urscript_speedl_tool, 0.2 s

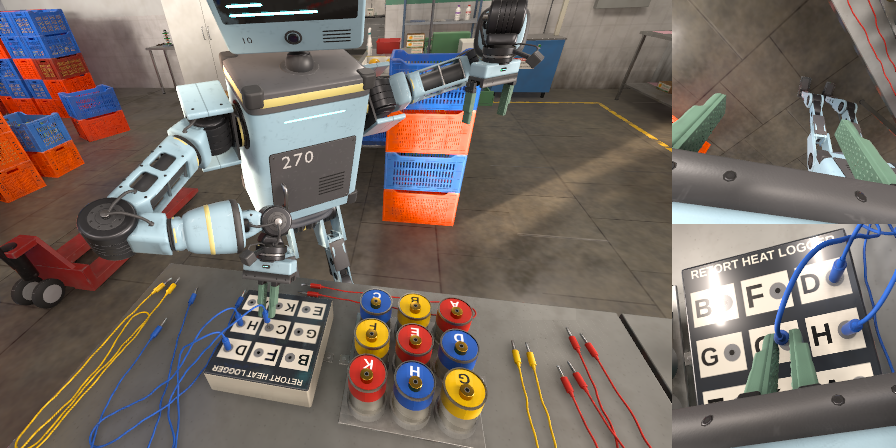R -183 590 494, -12 83 -54, -98 -1 19, 12. L 363 271 833, 0 100 -1, -89 0 -46, 110. Base. Camera 710, -3 58 81, 100 4 0

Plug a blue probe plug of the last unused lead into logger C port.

speedl(in_tool([-0.010, -0.001, 0.012, 0.00, 0.00, 0.00]), a=5) # right
rq_move(254) # right
speedl(in_tool([0.000, 0.000, 0.000, 0.00, 0.00, 0.00]), a=5) # left
rq_move(0) # left
set_base([0.000, 0.000, 0.00])
